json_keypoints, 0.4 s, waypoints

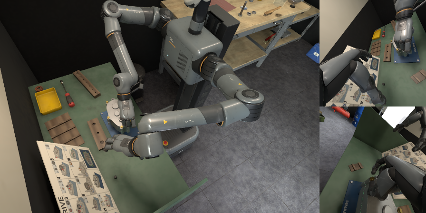R 483 149 944, 0 8 -100, 35 93 7, 10, tips 18 28 108, 26 64 109, 6 44 74, -13 40 67. L 586 319 1069, -1 0 -100, -57 82 0, 96, tips 17 22 117, 30 -115 118, 6 -116 119, -19 -116 116. Base. Camera 689 599 1807, -37 -44 -82, -85 52 10
{"right": {"points": [482.8, 139.5, 1063.4, 478.2, 134.7, 942.7, 488.7, 162.6, 944.8], "thumb": [17.5, 27.8, 107.8], "index": [25.6, 64.5, 108.8], "middle": [5.6, 43.8, 74.3], "ring": [-13.1, 40.1, 67.3]}, "left": {"points": [587.2, 319.5, 1188.9, 553.6, 367.0, 1069.0, 619.3, 271.4, 1068.8], "thumb": [16.8, 21.6, 117.1], "index": [30.1, -114.9, 118.0], "middle": [5.6, -116.1, 119.2], "ring": [-18.9, -115.8, 116.1]}, "base": [0.0, 0.0, 0.000]}

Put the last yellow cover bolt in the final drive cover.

{"right": {"points": [483.3, 138.9, 1096.4, 478.5, 134.4, 975.7, 489.1, 162.5, 977.9], "thumb": [17.6, 27.8, 107.8], "index": [25.7, 64.1, 109.1], "middle": [5.6, 43.3, 73.9], "ring": [-13.0, 40.2, 67.4]}, "left": {"points": [587.3, 319.1, 1189.0, 553.7, 366.7, 1069.1, 619.3, 271.0, 1068.9], "thumb": [16.7, 21.6, 117.1], "index": [30.6, -115.8, 118.1], "middle": [5.6, -115.5, 119.7], "ring": [-18.9, -115.2, 116.3]}, "base": [-0.2, 0.0, 0.000]}
